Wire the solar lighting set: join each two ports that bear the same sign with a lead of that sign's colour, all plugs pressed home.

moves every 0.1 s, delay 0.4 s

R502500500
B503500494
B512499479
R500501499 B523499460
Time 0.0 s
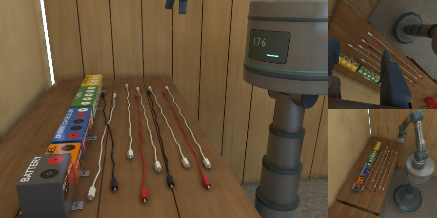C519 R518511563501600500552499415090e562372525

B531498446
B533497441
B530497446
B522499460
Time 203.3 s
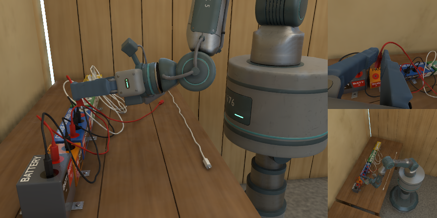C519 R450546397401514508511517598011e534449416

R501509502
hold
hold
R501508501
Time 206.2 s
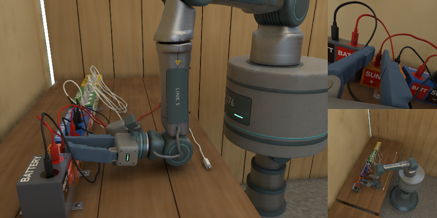C519 R445574395404488476476501597017e513490416

R531492537482531491500
R529492539481531494500
R525493540480530497500
R523493540479530499500
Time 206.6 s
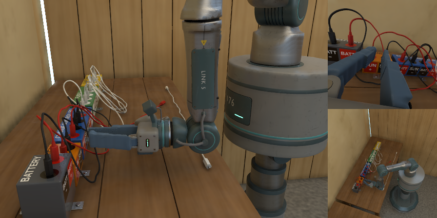C519 R458572404400502501501513599017e525478408

R521493540479530501500
R520493539479530502500
R519494539479530503500
R518495539479530504500
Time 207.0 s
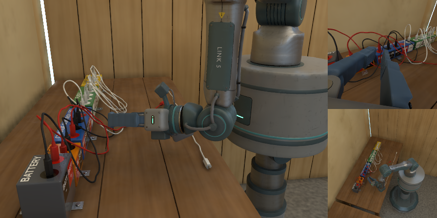C519 R469568419409515539542537583017e535467404

R517495539479530505500
R516496539480530505500
R516497539480530505500
R515497538480529505500
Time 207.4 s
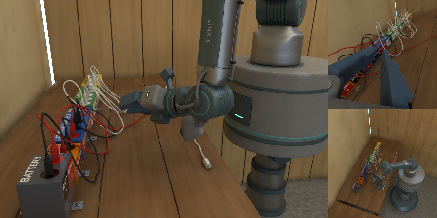C519 R477565434430529565567558546017e536457409

R514497537480529505500
R514498537480529505500
R513499536480529505500
R513500536481529506500
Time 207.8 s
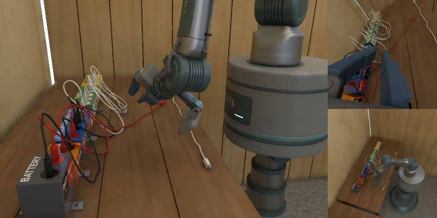C519 R483564450458546578572570498017e532447420

R512500535481529506500
R512500535481529506500
R511500535481528506500
R511501535481528507500
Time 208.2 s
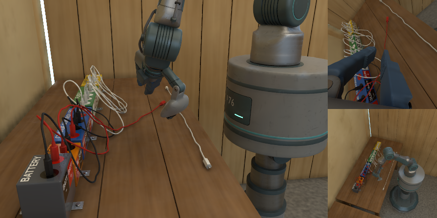C519 R488563465486566574556567451017e529435436

R510502535482529507500
R509502535482529507500
R508503535482529508500
R509503535483529509500
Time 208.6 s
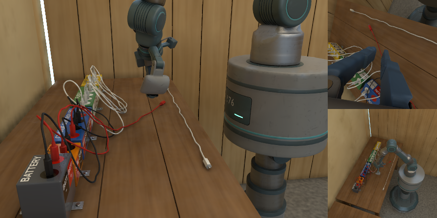C519 R493563479506583555524552418017e528426456

R508503535485529509500
R508504535485529510500
R507505535486530510500
R507506536488531510500
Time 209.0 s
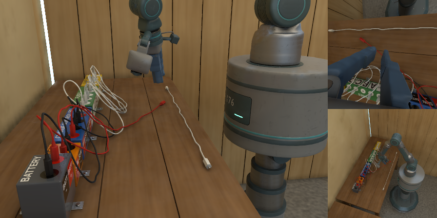C519 R496564493514595526481529406017e531419476

R506508536489531510500
R506509536490531510500
R506510537491531509500
R506512536492531509500
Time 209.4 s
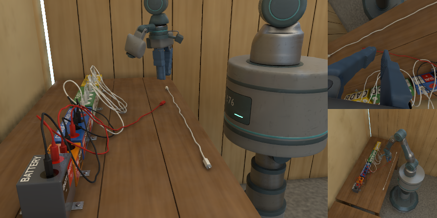C519 R499565507506600501441504419017e536417494

R506515535493531508500
R506517533494530507500
R504520529495528506500
R504524525496527505500
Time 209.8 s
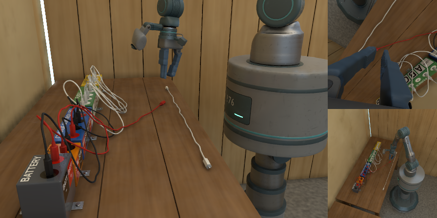C519 R501569522490599487413485453017e539418510

R504523519497523504500
R503519513498517502500
R502511507499509501500
hold
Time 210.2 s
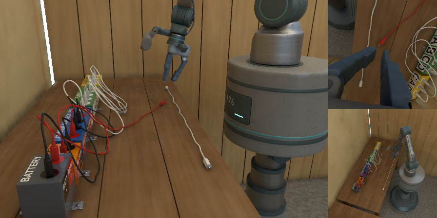C519 R502576535474596485404473494017e540424524

hold
hold
hold
R501501498
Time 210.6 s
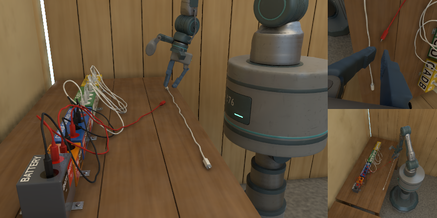C519 R503582541469594488405471515017e538430532

R501501497
R501501497
hold
hold
R496506488500506501500
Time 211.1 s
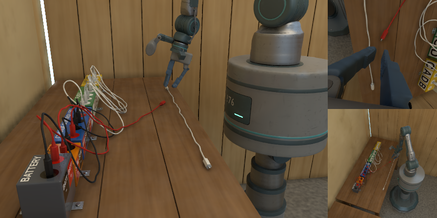C519 R503582540469594488405471515017e538430532

R490512477500511501500
R487515470500514500500
R487515472500513500500
R488519474500511500500
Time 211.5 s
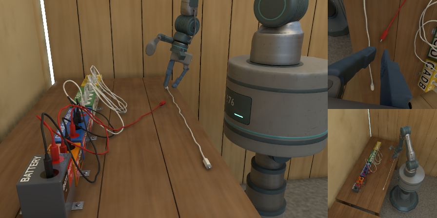C519 R503582540469594488405471515017e538430532

R490523477500507500500
R494521485
R500516494500501501500
R503512499
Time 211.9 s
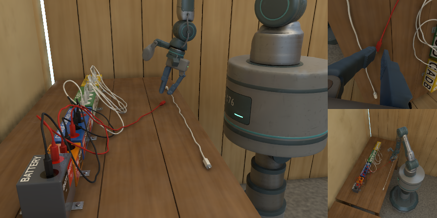C519 R497587530467594494409471531017e529433527

R504511499500500500483
R502508499
R502507498500500500500
hold
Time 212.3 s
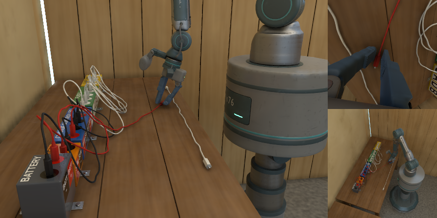C519 R495595524467594496412471536017e520440524

hold
hold
hold
R502499498
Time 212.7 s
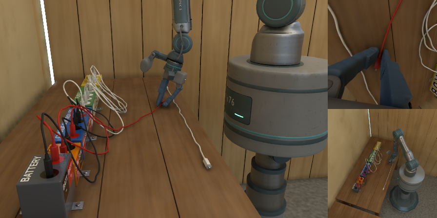C519 R495597524467594497412470536011e519442525

R501489498498500500500
R497473496496501504500
R493459492493502508500
R486449484488503512500
R479446476483503514500
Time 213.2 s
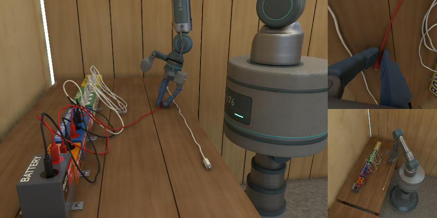C519 R495597524467594496412470536011e519442525

R473447468480503514500
R469451463479503515500
R465455459478503515500
R462458457478504516500
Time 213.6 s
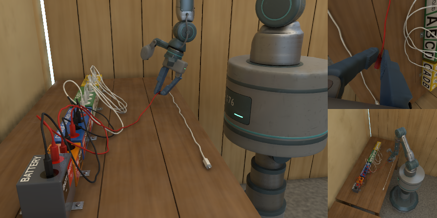C519 R492582520458590489416466542011e529430521

R460462456478505516500
R459466454478506516500
R457471453477506516500
R456475452477506516500
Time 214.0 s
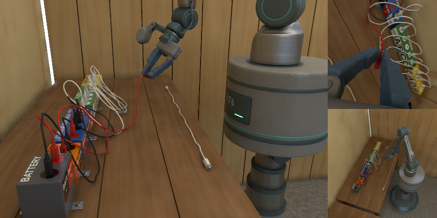C519 R480561506441574468425464556011e536422515

R454482452478506516500
R454491453478506516500
R455505456478506516500
R458520461478506515500
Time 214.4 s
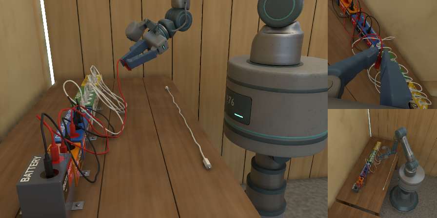C519 R463547488425549455437470572011e530424509

R466537470479507515500
R477549480480507514500
R489549491484506511500
R497540497489505508500
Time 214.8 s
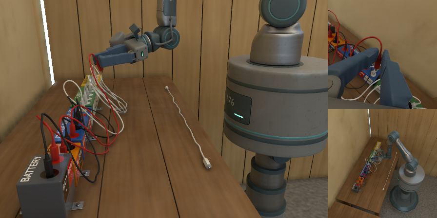C519 R444543469415518451448483584011e511439499

R501523500495503504500
R502510499
R501501499500500500500
R501501499
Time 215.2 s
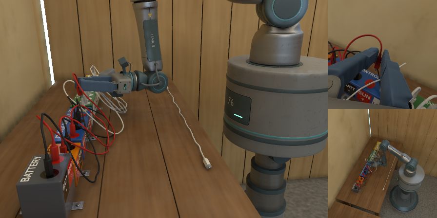C519 R433559460410489457457499590011e492473488

hold
R501503500
R502507500
R502510499
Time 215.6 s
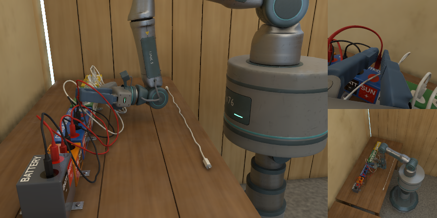C519 R433565460410484460459502591011e489482486

R502511499
R504510499
R511507501
R514505504
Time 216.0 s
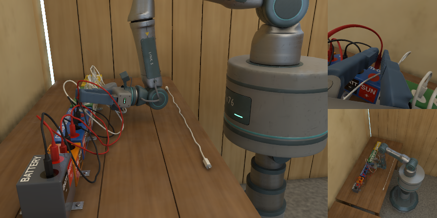C519 R433566460410484460459502591011e489483486

R504503510
R490501512
R481500504
R483500494
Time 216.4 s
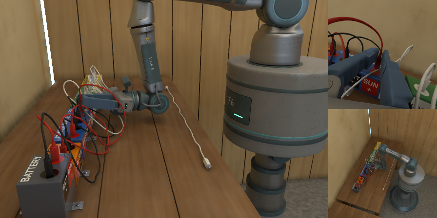C519 R435570460410484460459502591011e488487486

R496500485
R509500484
R515500484
R516500489
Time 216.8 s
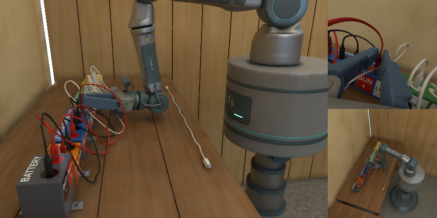C519 R432570464410484460459502591011e488487490

R515501500
R510500509
R497499510
R488498505
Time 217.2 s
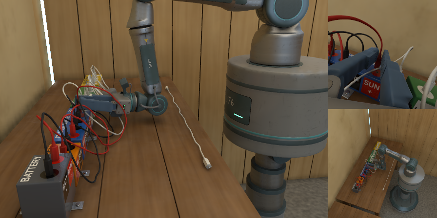C519 R433570458410484460460502591011e488487484

R489499501
hold
R501502500
R502504500
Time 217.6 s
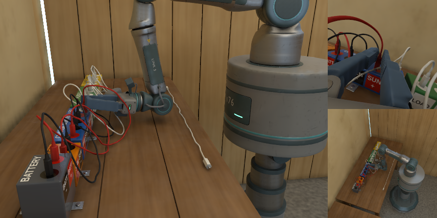C519 R436570460410484460459502591011e488487486

R502507500
R501508499
R501510500
R502512500501500498500
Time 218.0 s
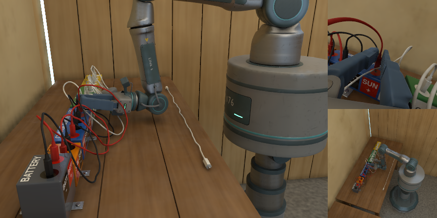C519 R433570460410484460459502591011e488487486

R503514500
R503514500
hold
R503512500502500497500
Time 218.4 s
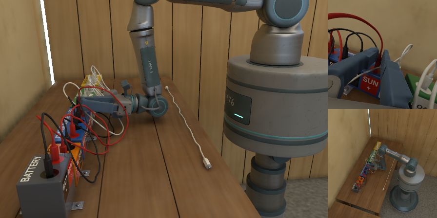C519 R433572460410483460459502591011e488490486

hold
R503511500
R503510500501500498500
R502507499
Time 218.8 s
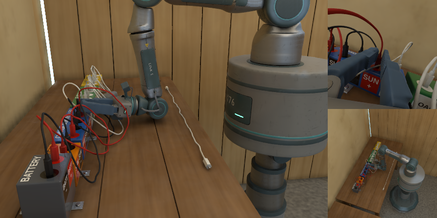C519 R433573461410483460459502591011e487491486

R501505499500500499510
R501504499500500499509
hold
hold
hold
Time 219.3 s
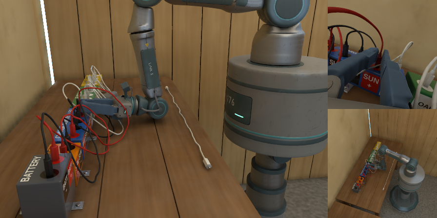C519 R433574460410484460460502591011e487491486

hold
R513498504502500497500
R525497510503500494500
R539496517503500494500
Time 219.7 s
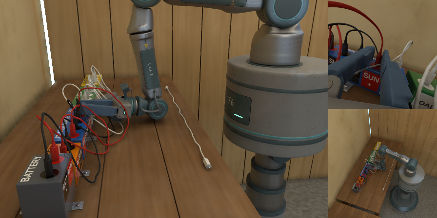C519 R433575461409485460460502591020e487491486

R547496520
R553494523
R554492522500498502497
R549489514504490508500
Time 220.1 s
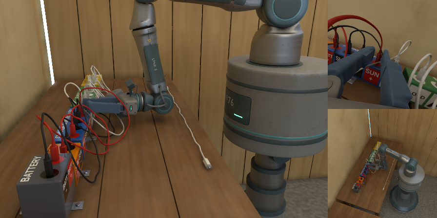C519 R439574463409491460460502592020e488488488

R542486503508482514500
R537484493510476519500
R536484486511473522500
R535486481511472523500
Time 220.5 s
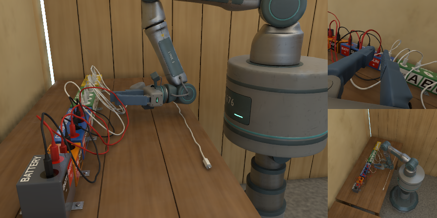C519 R460571472409492459458501591020e490487503

R533487478511472523500
R531488476511473523500
R529490474510473523500
R528492473510473523500
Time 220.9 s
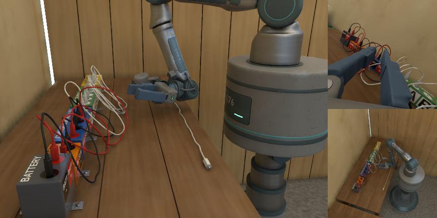C519 R474564469432478430435475572017e496488523

R527493473510473523500
R527495473509473523500
R526496473509473523500
R524498472509473523500
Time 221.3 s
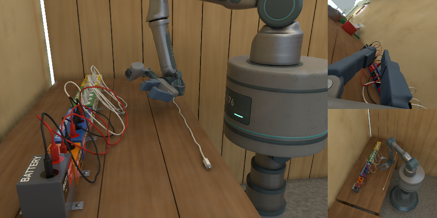C519 R486559459470474408427445540017e497484524

R524499473509474523500
R523501473509474522500
R522502474509474522500
R521503473509473522500
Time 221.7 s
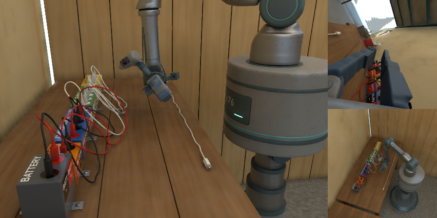C519 R497557449513484402441420505017e495475512

R521504474508474522500
R520506474508474523500
R519507475508474523500
R517508474508474522500
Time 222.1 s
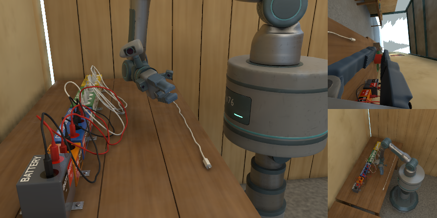C519 R506557438550506414473406478017e495464494

R517509475508474522500
R516512476508474523500
R515513476508474523500
R513514476507475523500
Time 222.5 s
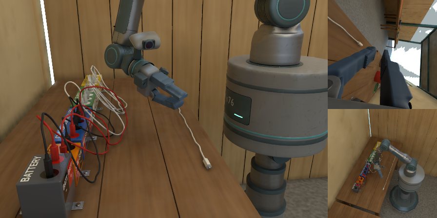C519 R514559428572535439514408464017e501451474

R512516477507475523500
R511518478507474522500
R510521479507474522500
R508525481506474523500
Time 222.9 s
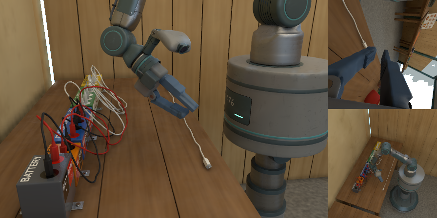C519 R520564418573563473555423468017e513442455

R507527484505475522500
R504526489504478519500
R501523494503483514500
R500514499502491508500
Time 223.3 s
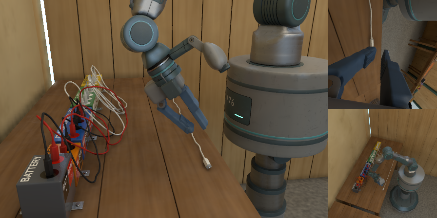C519 R524572409553585504584448489017e526437438

hold
hold
R501500501499500500500
hold
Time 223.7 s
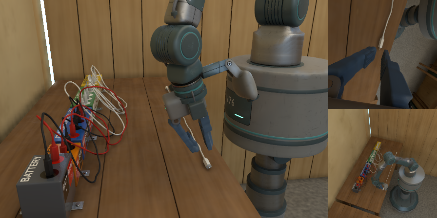C519 R525582404528594520594469513017e536438425

hold
hold
hold
R500500502
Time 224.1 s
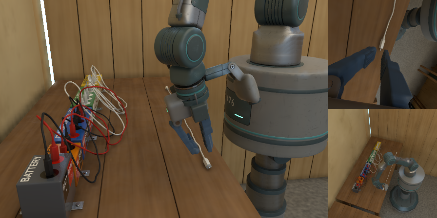C519 R525582404526594521595471513017e537438424

R500500504
hold
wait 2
R505511515
R509522528500499500500
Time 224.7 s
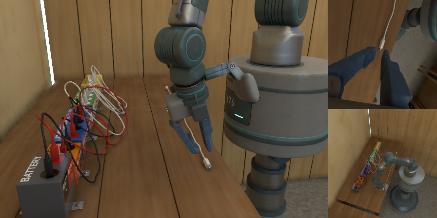C519 R525582405526594520595471513017e537438424

R511528530
R508526520
R504521510
R500516504
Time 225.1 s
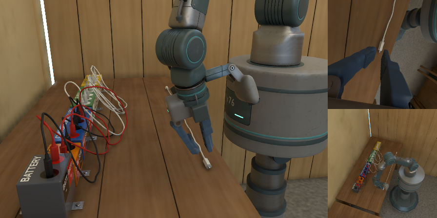C519 R526585409526594521595471513017e536438424

R498512501
R499511501500500500483
R499508501
R499507501
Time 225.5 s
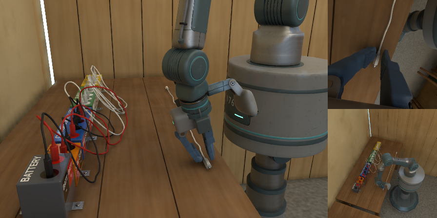C519 R528594415526594521594470514017e532443423

hold
hold
hold
hold
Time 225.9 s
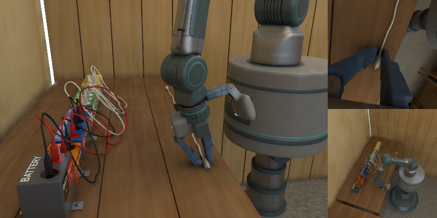C519 R528597415527594520594470514012e530446422

R500499501
R500489502500501501500
R499473505499508495500
R495460510496516488500
R487456518494523482500
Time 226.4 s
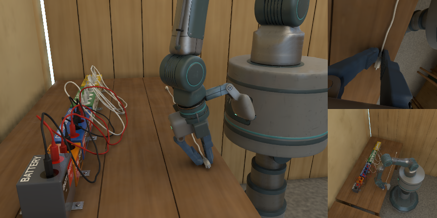C519 R528597415528594520594469514011e530446422

R481457524492526479500
R477461527491528477500
R475464529490528477500
R474468531490528477500
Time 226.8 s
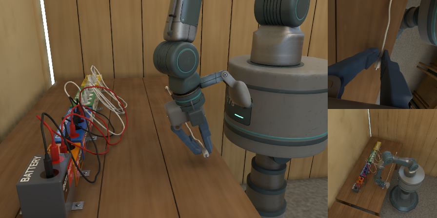C519 R527587417535592515593464505011e529440430

R472471533489527478500
R471473533489527478500
R469475533489528478500
R468476533489528477500
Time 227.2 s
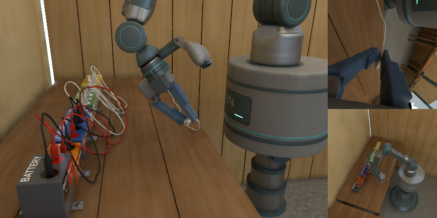C519 R518571427562577486574437478011e517437452

R468478534488528477500
R467479535487528478500
R466480536487528478500
R464481536487527478500
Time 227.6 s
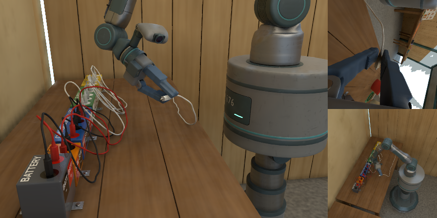C519 R506560439570552451540415466011e506444475

R464483536488527478500
R463484537487528479500
R463485538487528479500
R462487540486528478500
